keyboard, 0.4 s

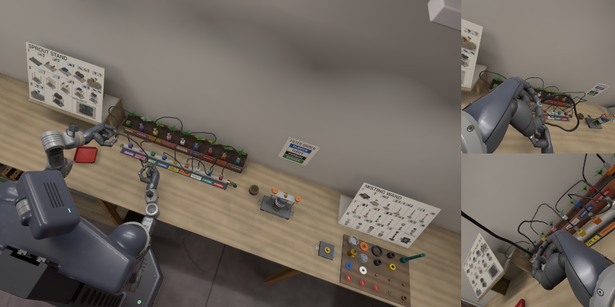R -259 1287 658, -75 -1 66, 66 0 75, 1, tips 17 35 105, 18 57 108, 6 46 62, -10 44 56, -22 42 50. L -330 1034 650, 85 52 -9, -7 -5 -100, 2, tips 18 -34 106, 19 -56 109, 6 -45 63, -10 -43 56, -22 -41 51. Base. Camera 1471, 13 85 51, 99 -15 0

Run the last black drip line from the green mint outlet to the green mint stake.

R> f7 w1 e1 j1 x1 thumb -2 -12 9 index -2 10 10 middle 0 0 -1 ring 0 0 -2 little 0 1 -1 L> a1 r5 s1 i1 q2 j1 x2
